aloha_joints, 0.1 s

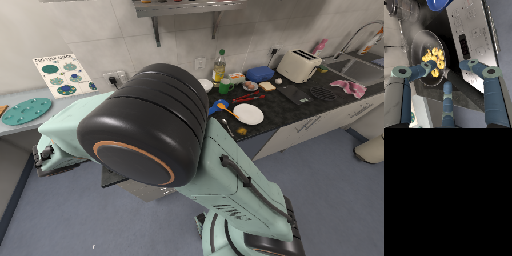R joints -57 31 95 -48 70 -45, 404 334 165, 48 -44 -76, -44 63 -64, 49, tips 0 -33 146, 28 16 146, -29 16 146. Torso joints 310. Base. Head -20 52. Camera 40 184 646, 58 -21 -78, -34 -94 0
[-1.001, 0.536, 1.651, -0.842, 1.214, -0.794, 0.35, 0.000, -0.033, 0.146, 0.028, 0.016, 0.146, -0.029, 0.016, 0.146, 0.310, 0.000, 0.000, 0.000, -0.351, 0.901]

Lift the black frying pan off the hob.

[-1.033, 0.570, 1.615, -0.925, 1.235, -0.876, 0.35, 0.000, -0.033, 0.146, 0.028, 0.016, 0.146, -0.028, 0.017, 0.147, 0.310, 0.000, 0.000, 0.000, -0.352, 0.901]
